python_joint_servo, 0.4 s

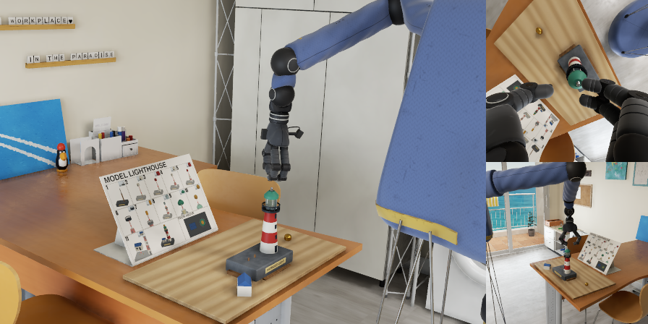R joints 106 36 -121 112 -63 0 16, 722 -180 294, 7 2 -100, -84 54 -5, 44, tips 0 -34 158, 15 33 160, -15 32 160. Torso joints 858. Base. Camera -431 1226 834, 65 -71 -26, -73 -68 4
arm.servo_j([1.843, 0.626, -2.119, 1.949, -1.096, 0.000, 0.283])
arm.gripper.move(0.044)
arm.move_thumb(0.000, -0.034, 0.158)
arm.move_index(0.015, 0.033, 0.160)
arm.move_middle(-0.015, 0.032, 0.160)
torso.move(0.858)
base.move(0.000, 0.000, 0.000)

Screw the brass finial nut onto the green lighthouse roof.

arm.servo_j([1.848, 0.719, -2.187, 1.990, -0.945, -0.223, -0.264])
arm.gripper.move(0.042)
arm.move_thumb(0.000, -0.033, 0.158)
arm.move_index(0.015, 0.032, 0.160)
arm.move_middle(-0.015, 0.032, 0.159)
torso.move(0.859)
